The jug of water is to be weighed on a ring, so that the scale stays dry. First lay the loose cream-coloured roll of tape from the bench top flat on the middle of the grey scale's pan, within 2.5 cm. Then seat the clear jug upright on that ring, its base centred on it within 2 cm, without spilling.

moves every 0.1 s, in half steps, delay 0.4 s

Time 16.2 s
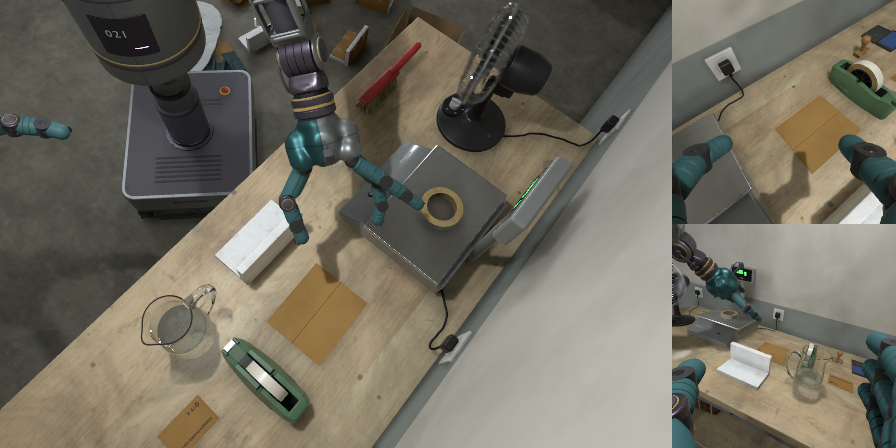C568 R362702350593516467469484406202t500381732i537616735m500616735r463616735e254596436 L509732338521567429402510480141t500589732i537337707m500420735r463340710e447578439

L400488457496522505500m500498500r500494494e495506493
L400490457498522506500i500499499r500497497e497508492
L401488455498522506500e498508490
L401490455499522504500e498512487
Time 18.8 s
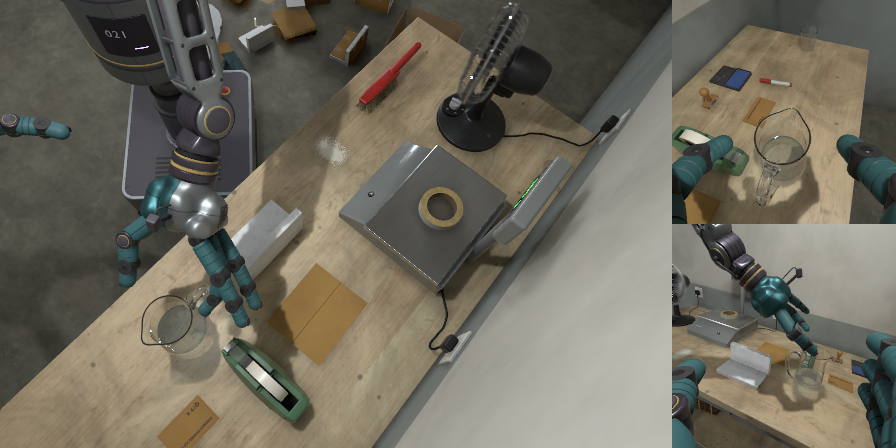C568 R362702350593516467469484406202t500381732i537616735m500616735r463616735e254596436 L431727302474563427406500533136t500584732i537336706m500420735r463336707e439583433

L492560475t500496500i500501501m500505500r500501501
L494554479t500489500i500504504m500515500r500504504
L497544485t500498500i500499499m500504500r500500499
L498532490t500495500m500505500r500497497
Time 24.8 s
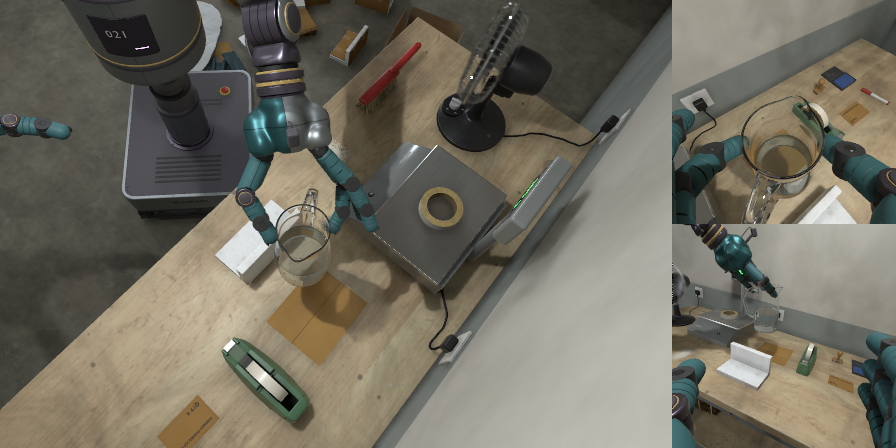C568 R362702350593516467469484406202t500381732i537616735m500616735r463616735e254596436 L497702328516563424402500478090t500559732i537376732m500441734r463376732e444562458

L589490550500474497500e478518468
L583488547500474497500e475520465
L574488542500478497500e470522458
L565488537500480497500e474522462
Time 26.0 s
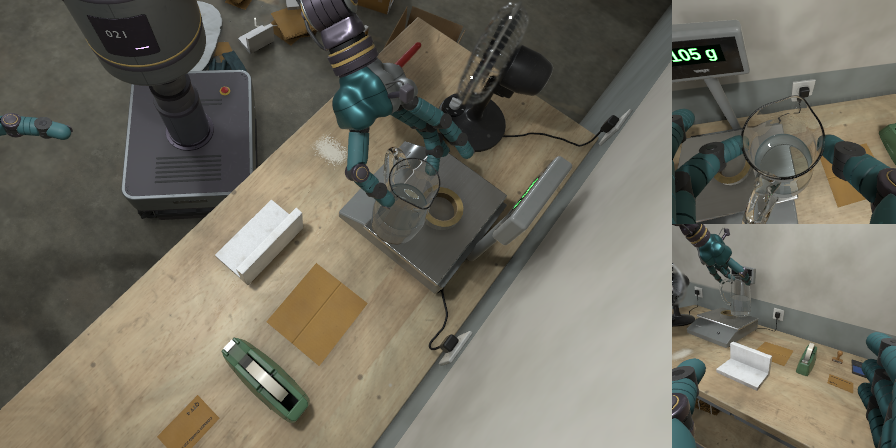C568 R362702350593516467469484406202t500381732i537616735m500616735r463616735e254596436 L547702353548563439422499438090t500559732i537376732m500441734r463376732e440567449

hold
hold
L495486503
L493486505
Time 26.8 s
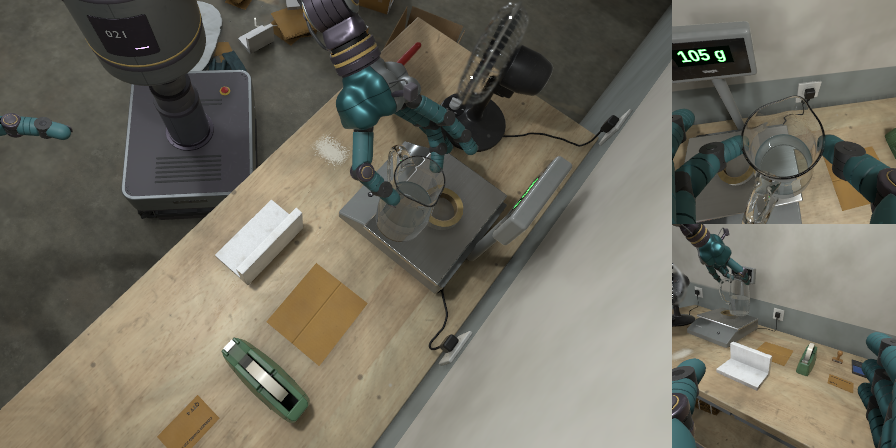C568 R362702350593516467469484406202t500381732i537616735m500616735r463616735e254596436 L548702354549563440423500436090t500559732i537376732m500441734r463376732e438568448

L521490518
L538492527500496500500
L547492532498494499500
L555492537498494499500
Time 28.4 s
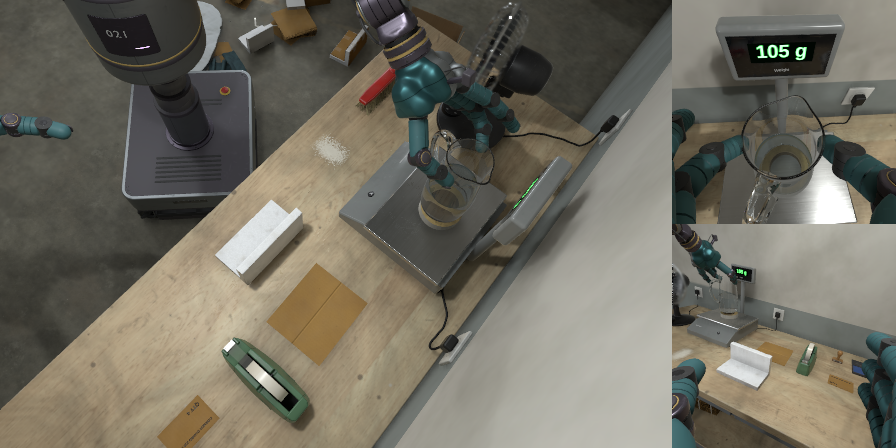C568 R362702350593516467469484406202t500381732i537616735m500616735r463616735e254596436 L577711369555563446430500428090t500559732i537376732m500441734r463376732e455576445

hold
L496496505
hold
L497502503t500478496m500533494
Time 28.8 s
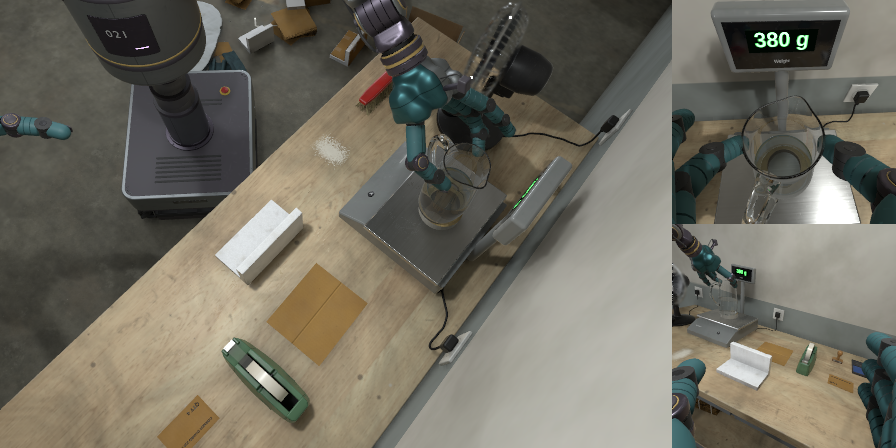C568 R362702350593516467469484406202t500381732i537616735m500616735r463616735e254596436 L577713369556563446430500428090t500559732i537376732m500441734r463376732e455578442

Lt500493499m500511499
Lt500501500m500500501
Lt500501500m500499500
Lt500501500m500499500
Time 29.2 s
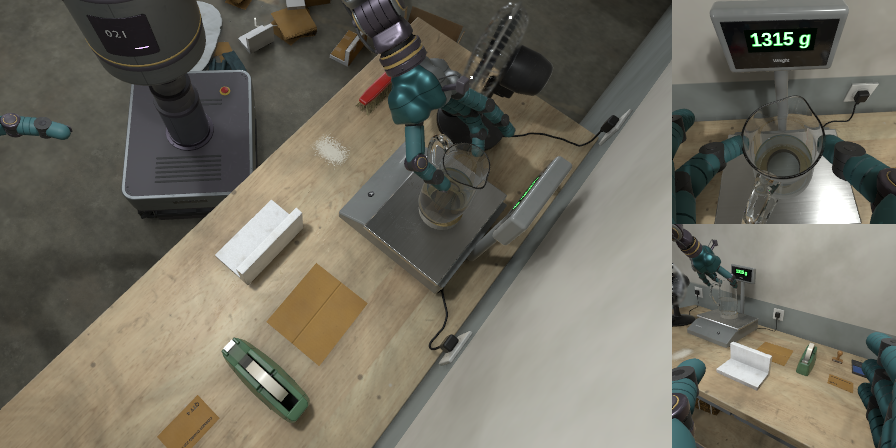C568 R362702350593516467469484406202t500381732i537616735m500616735r463616735e254596436 L576714369556563446431501428090t500559732i537376732m500441734r463376732e454579442

L499500504t500502501m500498500
Lt500503501m500498500
hold
hold
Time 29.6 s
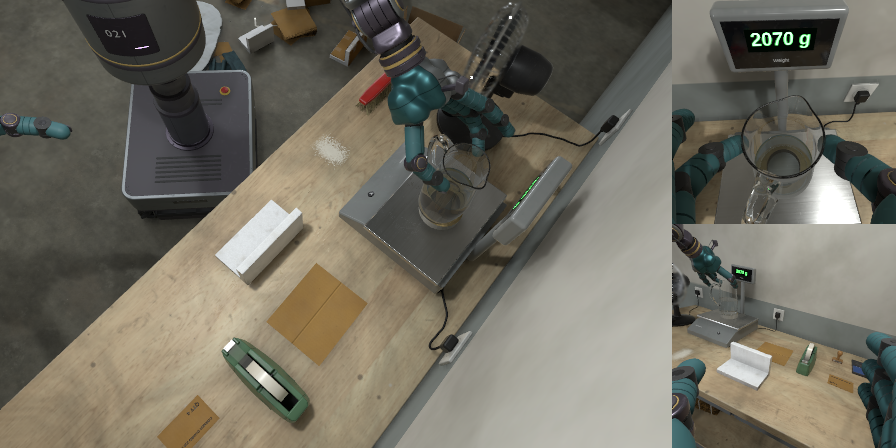C568 R362702350593516467469484406202t500381732i537616735m500616735r463616735e254596436 L576714369556563446431501428094t500561732i537376732m500439735r463376732e454579442

Lt500507500i500485492m500495500r500485492
Lt500512500i500478488m500490500r500475486
Lt500516499i500478487m500488500r500474485
Li500479486r500477484
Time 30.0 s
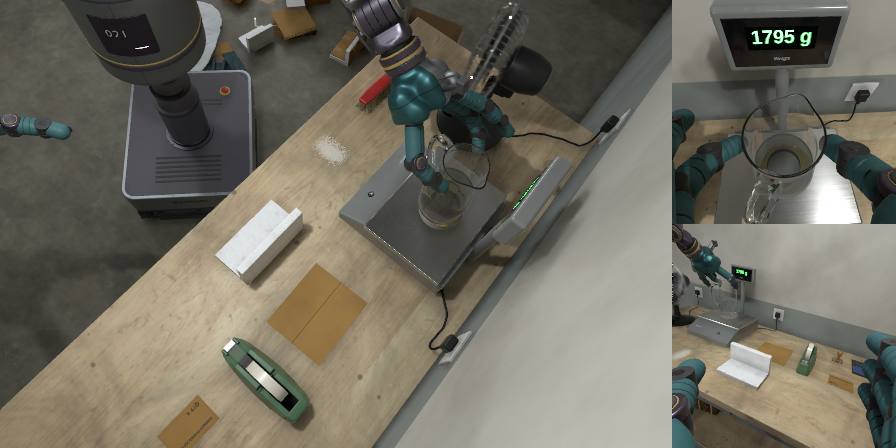C568 R362702350593516467469484406202t500381732i537616735m500616735r463616735e254596436 L576714369556563446431500428099t500564733i537376732m500437735r463376732e455579442

Li500483488r500485488
Lt500501499i500487490r500491492
Lt500498500i500493494r500495496
hold
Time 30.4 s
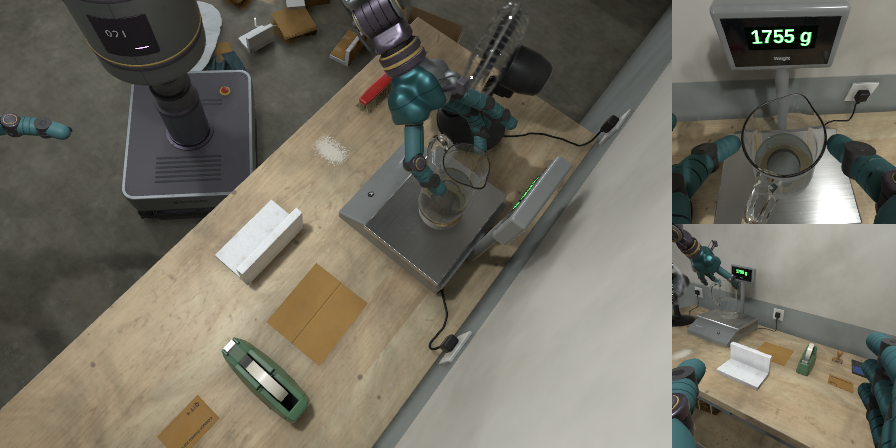C568 R362702350593516467469484406202t500381732i537616735m500616735r463616735e254596436 L576714369556563446431501428118t500575733i537356722m500428735r463353720e455579442

Lt500498500i500498498r500499499
hold
hold
Lr500499499
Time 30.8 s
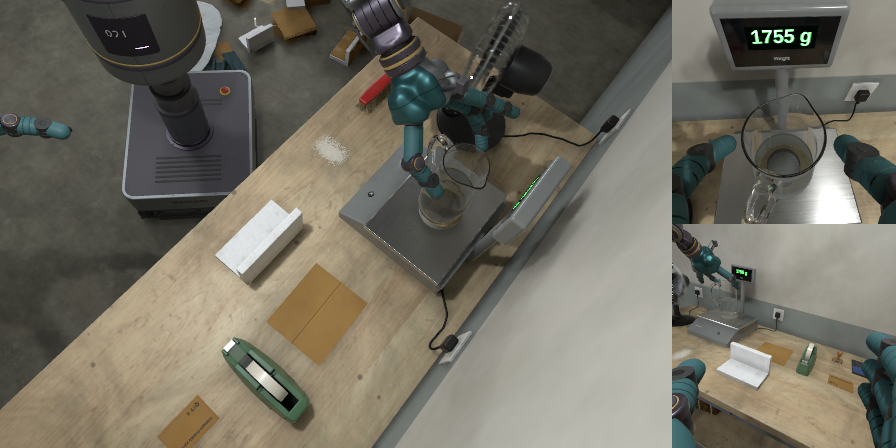C568 R362702350593516467469484406202t500381732i537616735m500616735r463616735e254596436 L576714369556563446431501428127t500580732i537338708m500424735r463336707e455579442

L499496502
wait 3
L492484509t500506500m500494500
L483470517t500512500m500488500
L470452529
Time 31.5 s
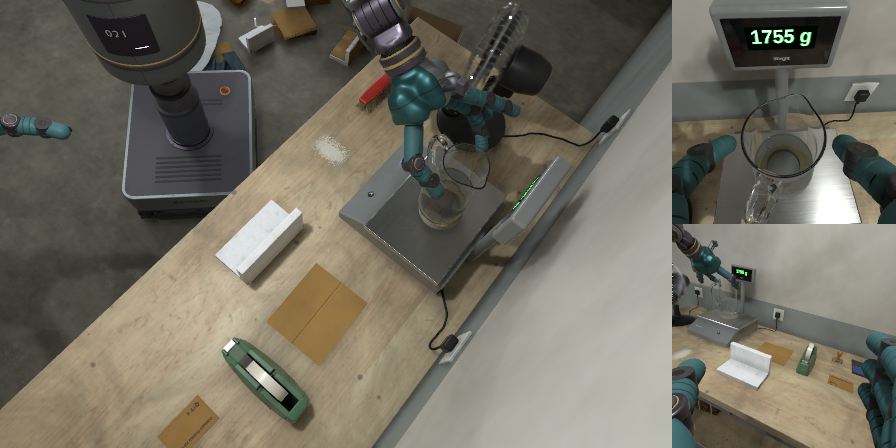C568 R362702350593516467469484406202t500381732i537616735m500616735r463616735e254596436 L576714369556563446431500428126t500579732i537336707m500424735r463336707e455579442

L461444540t500501500m500500499
L451440548t500502500m500498500
L445444555500500503500t500508500m500493500
L437452562502500504500t500511500m500489500e467440572
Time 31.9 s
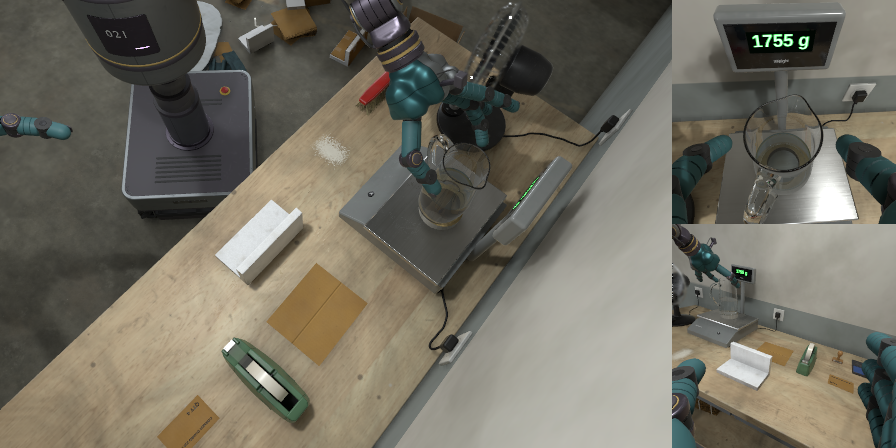C568 R362702350593516467469484406202t500381732i537616735m500616735r463616735e254596436 L573710372556563446431501428145t500588732i537336707m500414735r463336707e452574446

L434462565505500504500e466446571
L434470565e461454564
L437474562503500503500e461460558
L441478557502500504500e454470542
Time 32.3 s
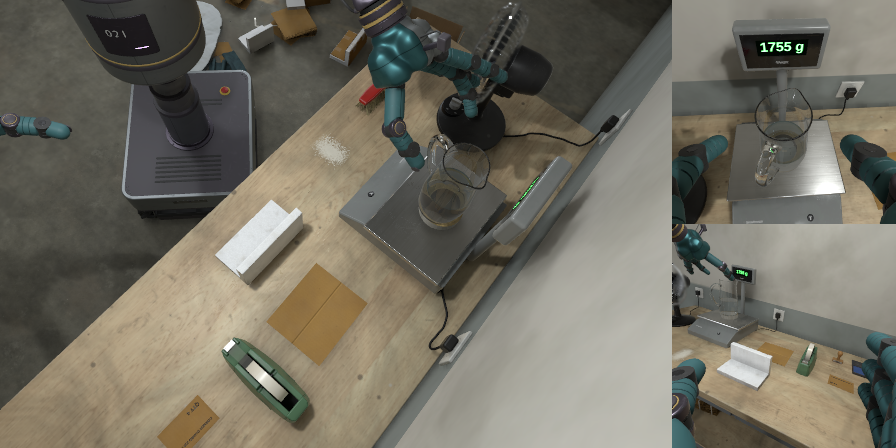C568 R362702350593516467469484406202t500381732i537616735m500616735r463616735e254596435 L562698383556564446430500428157t500594732i537336707m500409735r463336707e444561460

L450480549502500504500e453478531
L463484537e466484524
L475488526
L490494515502498501500
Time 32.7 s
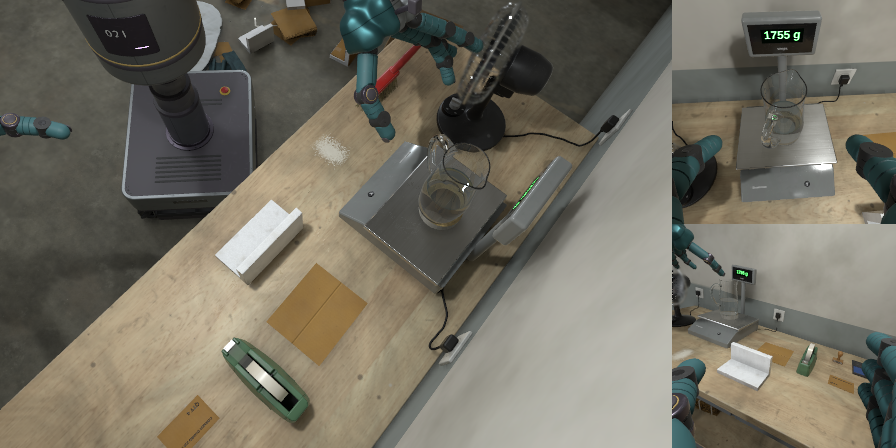C568 R362702350593516467469484406202t500381732i537616735m500616735r463616735e254596435 L550693395555565447430500428163t500597732i537336707m500405735r463336707e437553470

hold
L502498501502500501500
hold
hold
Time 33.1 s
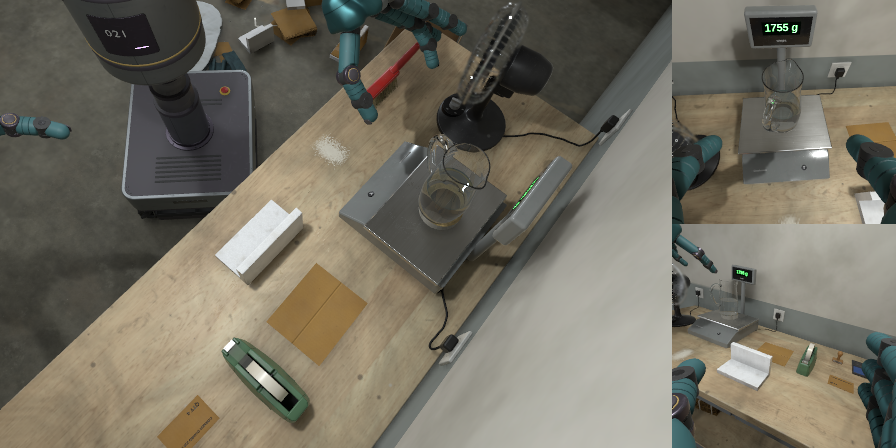C568 R362702350593516467469484406202t500381732i537616735m500616735r463616735e254596435 L542691402554566448430500428164t500597732i537336707m500405735r463336707e429549477

hold
hold
hold
hold
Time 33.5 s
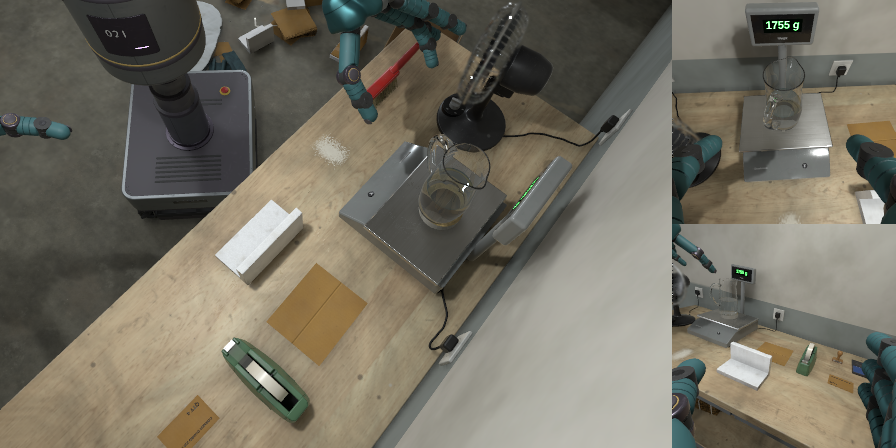C568 R362702350593516467469484406202t500381732i537616735m500616735r463616735e254596436 L542691402553567448431500428164t500597732i537336707m500405735r463336707e429549478

hold
hold
hold
hold
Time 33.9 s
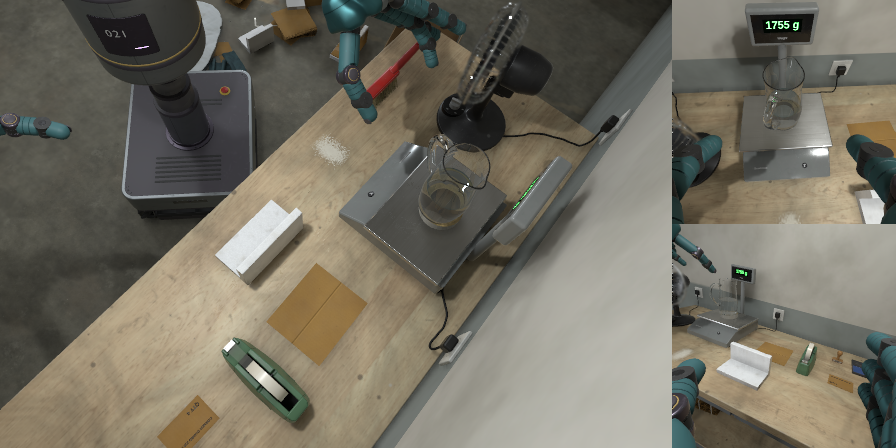C568 R362702350593516467469484406202t500381732i537616735m500616735r463616735e254596436 L542691402553567448431500428164t500597732i537336707m500405735r463336707e429549478

hold
hold
hold
hold
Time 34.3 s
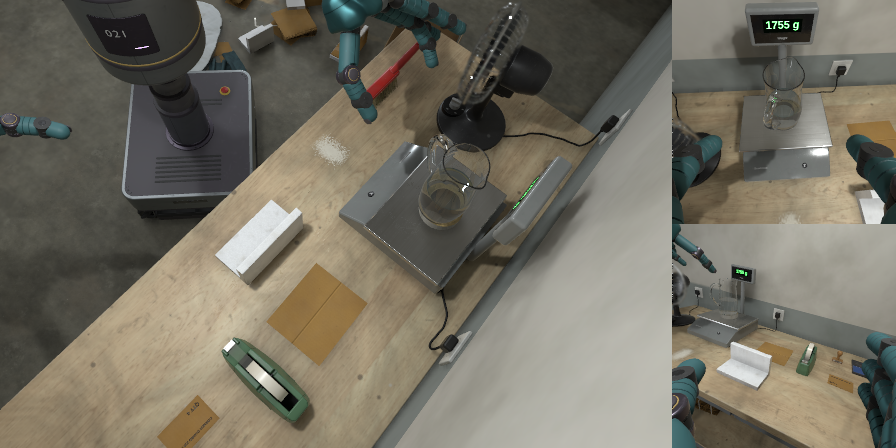C568 R362702350593516467469484406202t500381732i537616735m500616735r463616735e254596436 L542691402553567448431500428164t500597732i537336707m500405735r463336707e429549478

done
